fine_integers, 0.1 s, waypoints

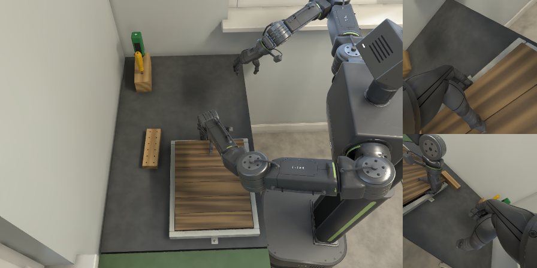R 396 -299 1032, 0 0 -100, 99 14 0, 57, tips 13 5 104, 18 74 105, 3 74 105, -10 74 102, -23 74 92. L 511 -79 829, -5 36 -93, -13 92 37, 53, tips 7 17 100, 19 -50 107, 2 -48 106, -12 -50 104, -27 -66 94. Base. Camera 473 627 1993, 6 -54 -84, -99 -10 0
39559,-29925,103172,-20583,-23675,-14,5652,1289,488,10433,1776,7387,10537,289,7414,10543,-1041,7434,10229,-2279,7376,9207,51109,-7933,82913,2103,-30503,-5795,5325,733,1667,10005,1861,-5046,10683,213,-4791,10585,-1167,-4967,10362,-2672,-6633,9361,0,0,0

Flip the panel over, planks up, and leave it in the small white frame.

39518,-29852,103200,-20590,-23680,-2,5629,1281,541,10434,1780,7392,10539,286,7398,10541,-1016,7444,10230,-2317,7627,9125,51137,-8055,82988,2137,-30827,-4492,5222,729,1832,9991,1819,-4820,10659,249,-4803,10498,-1091,-4518,10151,-2598,-6565,9370,5,-20,0
